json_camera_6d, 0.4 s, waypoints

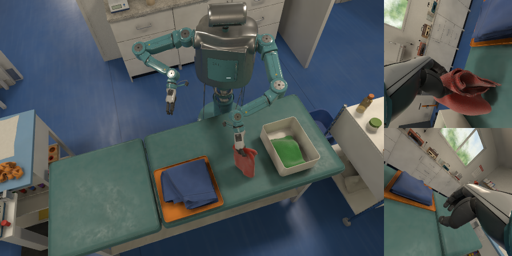R -124 -104 1616, -2 82 57, -22 56 -80, 26, tips 15 27 124, 21 67 126, 4 68 125. L 294 135 1500, 43 59 68, 14 -79 59, 9, tips 5 -35 123, 21 -54 125, 4 -63 127. Base. Camera 2253, -7 -54 -84
{"right": {"position": [-0.124, -0.104, 1.616], "rotation": [0.975, 0.139, -0.171, -0.220, 0.556, -0.802], "gripper": 0.026, "thumb": [0.015, 0.027, 0.124], "index": [0.021, 0.067, 0.126], "middle": [0.004, 0.068, 0.125]}, "left": {"position": [0.294, 0.135, 1.500], "rotation": [-0.892, 0.160, 0.422, 0.139, -0.792, 0.595], "gripper": 0.009, "thumb": [0.005, -0.035, 0.123], "index": [0.021, -0.054, 0.125], "middle": [0.004, -0.063, 0.127]}, "base": [0.000, 0.000, 0.000]}

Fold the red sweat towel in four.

{"right": {"position": [-0.125, -0.104, 1.616], "rotation": [0.975, 0.139, -0.171, -0.220, 0.555, -0.802], "gripper": 0.026, "thumb": [0.015, 0.026, 0.124], "index": [0.021, 0.067, 0.125], "middle": [0.004, 0.068, 0.125]}, "left": {"position": [0.283, 0.126, 1.546], "rotation": [-0.906, 0.237, 0.351, 0.077, -0.722, 0.687], "gripper": 0.000, "thumb": [0.018, -0.069, 0.109], "index": [0.020, -0.035, 0.116], "middle": [0.005, -0.046, 0.120]}, "base": [0.000, 0.000, 0.000]}
